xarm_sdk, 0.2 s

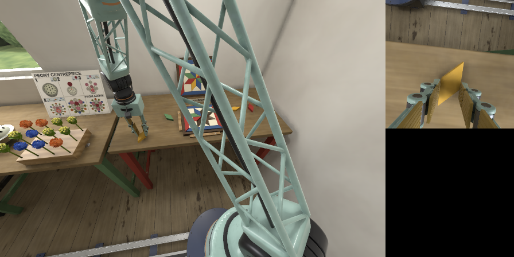R 601 442 56, 0 1 -100, 3 100 1, 37. Base. Camera 58 200 652, 66 -9 -75, -13 -99 0
arm.set_servo_cartesian([601.2, 442.0, 56.5, 179.7, 0.3, 178.5])
arm.set_gripper_position(180)
base.move(0.0, 0.0, 0.0)

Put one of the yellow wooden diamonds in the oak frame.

arm.set_servo_cartesian([604.2, 426.5, 78.5, 179.8, 0.1, 178.5])
arm.set_gripper_position(6)
base.move(0.0, 0.2, 0.0)
